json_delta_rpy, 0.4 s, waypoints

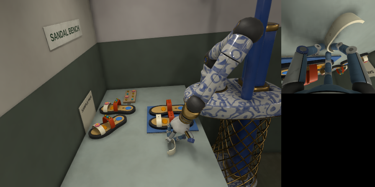R 335 268 23, 40 -22 -89, 91 -4 42, 19, tips 0 -18 145, 15 8 145, -14 9 145. Base. Camera 403 989 638, 7 -89 -44, -100 -4 -9

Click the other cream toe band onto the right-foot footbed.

{"arm": {"position": {"x": 0.0, "y": 0.0, "z": 0.1}, "grip": 0.18, "thumb": {"thumb_x": 0.0, "thumb_y": -2.3, "thumb_z": 1.9}, "index": {"index_x": 3.0, "index_y": 2.0, "index_z": 1.0}, "middle": {"middle_x": -3.0, "middle_y": 1.4, "middle_z": 1.1}}}
